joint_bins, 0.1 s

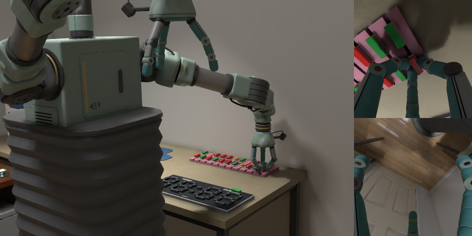R joints 119 23 -78 103 -106 133 129, 381 -65 507, 0 0 -100, 0 100 0, 142, tips 0 -82 147, 71 41 147, -71 41 147. L joints 67 43 122 67 -56 -82 84, 181 731 29, 0 0 -100, 100 -5 0, 11, tips 0 17 147, 11 -7 145, -9 -6 147. Torso joints 456. Base. Camera 948 -781 590, -60 77 -21, 79 61 -3

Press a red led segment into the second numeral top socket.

128 128 128 128 128 128 128 255 128 128 128 128 128 128 128 128 128 128 128 128 128 128 128 128 68 128 121 120 122 132 115 135 132 114 128 128 128 128
